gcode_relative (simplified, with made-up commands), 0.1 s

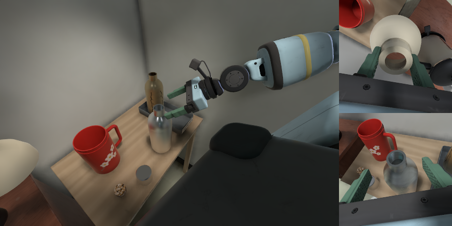R 432 -293 268, 63 57 -53, 68 -73 1, 93. L 499 122 369, 0 0 -100, -54 84 1, 52. Base. Camera 177 -55 567, 53 -49 -70, -68 -73 0

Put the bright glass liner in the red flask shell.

T1 G91 G1 X2.7 Y1.7 Z-2.3
T2 G91 G1 X0.0 Y0.0 Z0.0 A0.0 B0.0 C0.0 S39.2
